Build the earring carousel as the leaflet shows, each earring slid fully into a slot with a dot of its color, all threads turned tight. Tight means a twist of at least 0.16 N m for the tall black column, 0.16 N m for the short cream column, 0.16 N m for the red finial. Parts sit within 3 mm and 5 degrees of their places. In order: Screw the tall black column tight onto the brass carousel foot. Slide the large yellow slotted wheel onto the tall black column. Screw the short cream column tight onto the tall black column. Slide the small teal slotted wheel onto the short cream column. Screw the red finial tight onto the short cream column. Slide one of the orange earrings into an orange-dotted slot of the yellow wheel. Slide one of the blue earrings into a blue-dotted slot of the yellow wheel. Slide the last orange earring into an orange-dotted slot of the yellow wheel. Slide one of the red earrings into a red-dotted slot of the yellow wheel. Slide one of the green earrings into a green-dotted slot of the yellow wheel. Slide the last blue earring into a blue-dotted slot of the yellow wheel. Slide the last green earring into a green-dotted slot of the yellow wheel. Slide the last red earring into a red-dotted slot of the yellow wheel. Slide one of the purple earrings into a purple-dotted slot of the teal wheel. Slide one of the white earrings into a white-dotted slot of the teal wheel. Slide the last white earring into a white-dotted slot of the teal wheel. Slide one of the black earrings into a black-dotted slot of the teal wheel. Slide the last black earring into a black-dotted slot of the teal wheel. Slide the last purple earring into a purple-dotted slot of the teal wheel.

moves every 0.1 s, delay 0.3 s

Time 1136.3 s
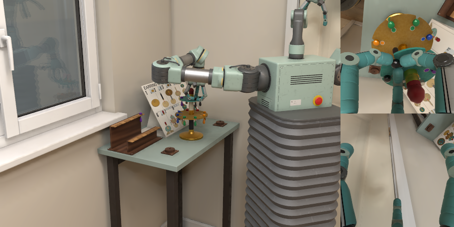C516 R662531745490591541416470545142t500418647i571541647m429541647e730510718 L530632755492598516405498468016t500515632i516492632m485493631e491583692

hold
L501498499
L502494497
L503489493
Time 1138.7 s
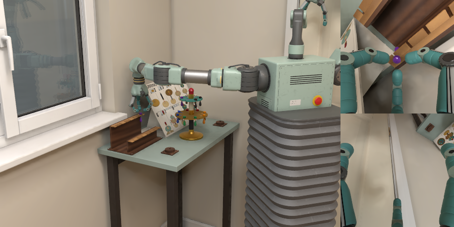C516 R662531745490591540416470545142t500418647i571541647m429541647e731511718 L459651766501600500428500431028t500522633i520489633m481489632e493589704

hold
hold
hold
Lm499499501
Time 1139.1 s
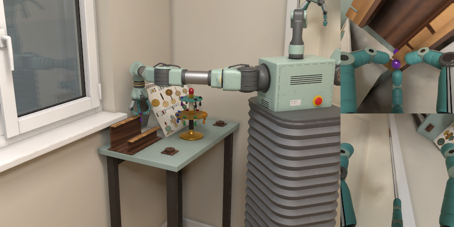C516 R662531744490591541416470545142t500418647i571541647m429541647e730511718 L459654766500600500427500431028t500522632i520489633m481489632e494591705

L503500501t500495501i496502500m504502501
hold
L503500502i496502500
L503500501t500497500i496502500m504502500
L503500501t500497500i499500500m504502500
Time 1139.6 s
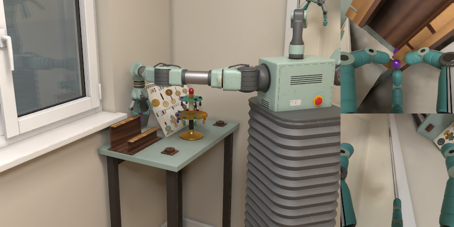C516 R662531745490591541416470545142t500418647i571541647m429541647e730511718 L459654767500600500427500431025t500520632i518490633m482490632e494591705

Lt500497500m504502500
Lt500496500i500499499m504502500
Lm504502500
Lt500499500
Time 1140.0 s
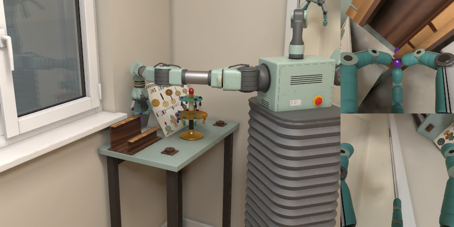C516 R662531745490591541416470545142t500418647i571541647m429541647e730511718 L459654767500600500427500431016t500515632i516491633m487493632e494591706

Li495503498m502501499
L502498499t500498498i492505496m504502497
L502494499t500495497i489506494m506504495
L503491498m506503495
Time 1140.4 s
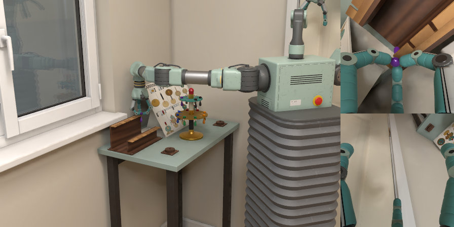C516 R662531745490591541416470545142t500418647i571541647m429541647e730511718 L459654767500600500427500431013t500513632i517490633m490494632e494591706

L508491496i490506494m506503496
L515493490500499500500i493505496m505502497
L520494482501495499500
L525491473502490498500
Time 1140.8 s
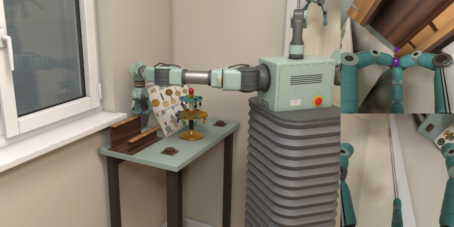C516 R662531745490591541416470545142t500418647i571541647m429541647e730511718 L459653767500600500427500431009t500512631i514492632m491495631e493590705

L530484465503485496500i492505495
L538478462504486496500
L549472466505492496500t500495497i491505494m506503496
L560470473505501496500
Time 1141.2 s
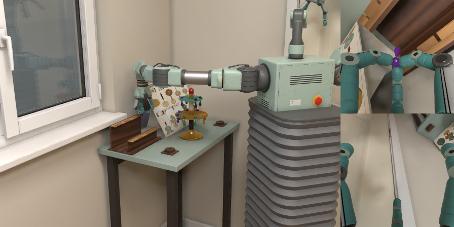C516 R662531745490591541416470545142t500418647i571541647m429541647e730511718 L465651762501600501432501427009t500512631i515492632m491495631e491590693

L568468480506508497500
L571468483506512497500i492506494
L573469485506513498500
L571472488506513498500
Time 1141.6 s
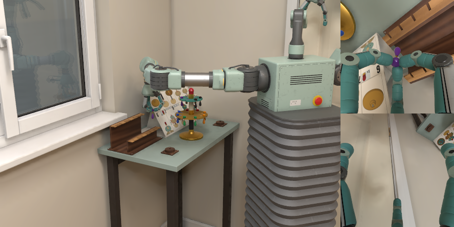C516 R662531744490591541416470545142t500418647i571541647m429541647e730511718 L480643752504600507438508422009t500512631i514492632m491495631e490589677

L567477495505513499500
L557483502504511499500
L543490508
L528495510501504499500
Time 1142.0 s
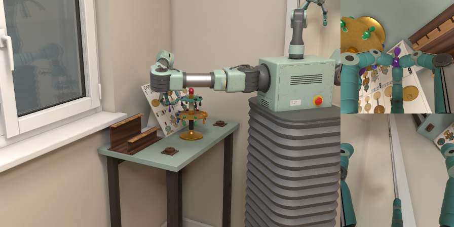C516 R662531745490591541416470545142t500418647i571541647m429541647e730511718 L502634747507599513428514432009t500512631i515492632m491495631e491588671

L515498507
hold
L503498500
hold
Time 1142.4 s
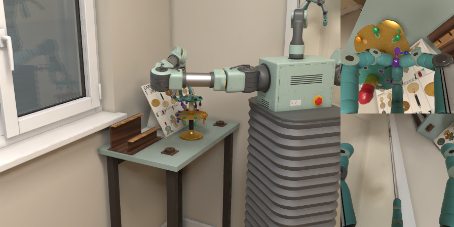C516 R662531745490591541416470545142t500418647i571541647m429541647e730511718 L516631749509599515423516438009t500512631i515492632m491495631e490588675

hold
L502499505
L502499510
L505500513e501494515
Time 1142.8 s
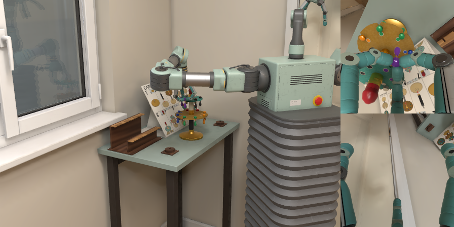C516 R662531744490591541416470545142t500418647i571541647m429541647e730511718 L516631750509598515423517438009t500512631i515492632m491495631e490587676

L507500514e500494516
L508500511e500496514
L508500509
hold
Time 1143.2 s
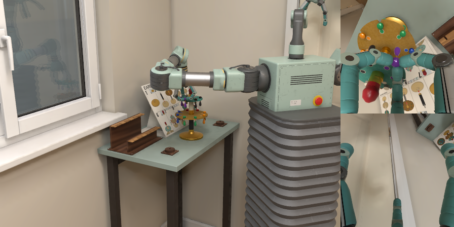C516 R662531745490591541416470545142t500418647i571541647m429541647e730511718 L517631753509598515423516438009t500512631i515492632m491495631e490586679

hold
L502499500
hold
hold
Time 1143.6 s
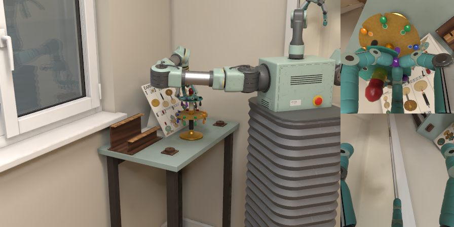C516 R662531745490591541416470545142t500418647i571541647m429541647e730511718 L519632756509598515423516438009t500512631i515492632m491495631e490586682

Lt500498498i496503497m503501498
Lt500499500i499500500m501500500
Lt500502500i501499500m499499500
Lt500503500i502499500m497498500
Lt500504500i503499500m496498500
Lt500508500i506497499m491495500
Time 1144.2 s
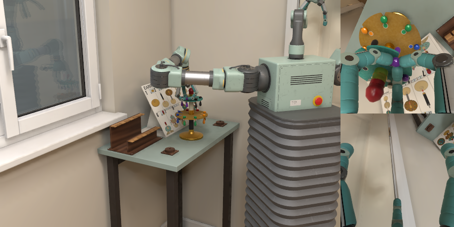C516 R662531745490591541416470545142t500418647i571541647m429541647e730511718 L519632756509598515423517438010t500512631i516492633m491495631e490586682

Lt500507501i504497500m492495501
Li501499500
hold
Lm498499501
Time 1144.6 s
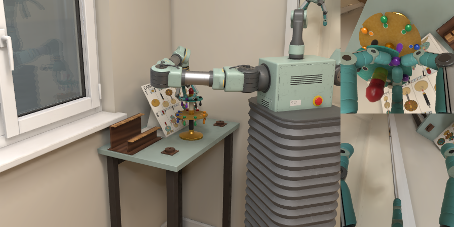C516 R662531745490591541416470545142t500418647i571541647m429541647e730511718 L519632756509598515423517438022t500519632i519490632m486492631e490586682

L501496498t500501500
L500491496
L500485489499500501500
L501480479498500501500
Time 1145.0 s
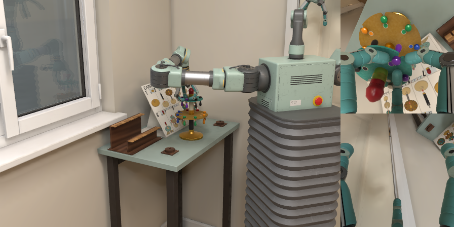C516 R662531745490591541416470545142t500418647i571541647m429541647e730511718 L519632756509598515423517438028t500522632i520489632m481489632e490586682

L508473466496500503500
L519466455493500504500
L527462450491501506500
L531463451490502506500
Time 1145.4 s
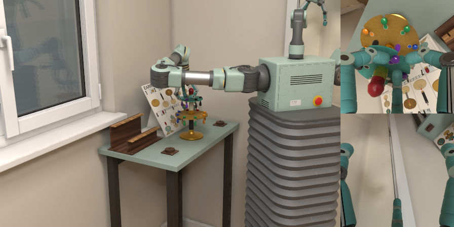C516 R662531745490591541416470545142t500418647i571541647m429541647e730511718 L519628752509599514423515438028t500523632i519489632m481489633e490585679

L528469459491502505500
L522477469493501504500
L514485481
L507491490
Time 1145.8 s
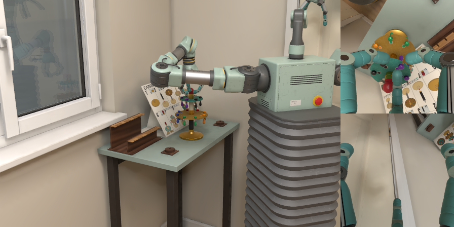C516 R662531744490591541416470545142t500418647i571541647m429541647e730511718 L526617737503600505422506438028t500523632i519489632m481489633e491582678

hold
L502498498
hold
L502499499
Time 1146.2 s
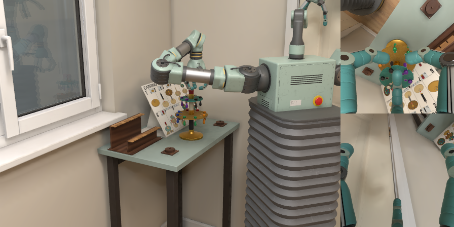C516 R662531745490591541416470545142t500418647i571541647m429541647e730511718 L530612731500600501421500438028t500523632i519489632m481489633e491580679

hold
hold
hold
hold
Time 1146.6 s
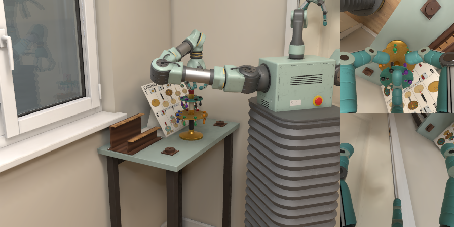C516 R662531745490591541416470545142t500418647i571541647m429541647e730511718 L530612731500600500421500438028t500523632i519489632m481489633e491580679

hold
hold
hold
hold
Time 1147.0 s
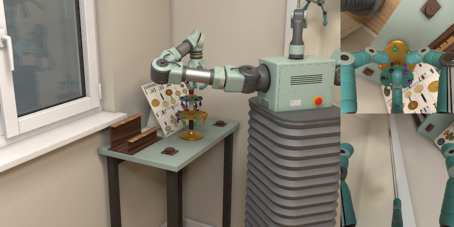C516 R662531745490591541416470545142t500418647i571541647m429541647e730511718 L530612731500600500421500438028t500523632i519489632m481489633e491580679

done
